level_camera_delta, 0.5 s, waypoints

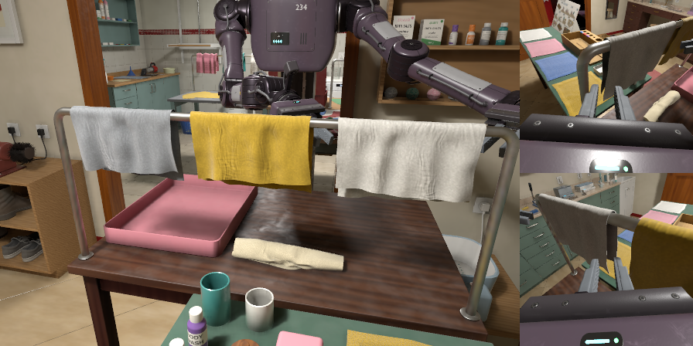R 123 183 686, 45 34 -83, -88 0 -48, 22. L 421 181 612, -77 35 -53, -56 0 83, 24. Base. Camera 510, 0 35 94, 100 0 0

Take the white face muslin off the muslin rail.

R527517458500500500500 L456511477
